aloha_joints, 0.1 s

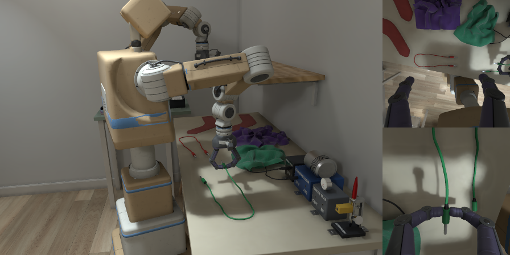R joints 102 18 -124 124 -58 -8 22, 283 -180 58, 0 1 -100, -98 20 0, 6, tips 0 -12 128, 0 11 129. L joints 144 16 -115 105 -68 47 -93, 344 161 343, 0 0 -100, 0 -100 0, 126, tips 0 75 146, 0 -74 147. Torso joints 521. Base. Camera -180 -1146 581, 31 90 -31, 94 -34 -5
[2.517, 0.284, -2.008, 1.837, -1.195, 0.816, -1.630, 1.00, 0.000, 0.075, 0.146, 0.000, -0.074, 0.147, 1.773, 0.316, -2.171, 2.163, -1.014, -0.146, 0.388, 0.05, 0.000, -0.012, 0.128, 0.000, 0.011, 0.129, 0.521, 0.000, 0.000, 0.000]

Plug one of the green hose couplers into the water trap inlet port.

[2.513, 0.284, -2.007, 1.840, -1.193, 0.812, -1.627, 1.00, 0.000, 0.075, 0.146, 0.000, -0.074, 0.147, 1.829, 0.539, -2.184, 2.180, -1.048, -0.091, 0.496, 0.00, 0.000, 0.010, 0.111, 0.000, -0.022, 0.100, 0.523, 0.000, 0.000, 0.000]
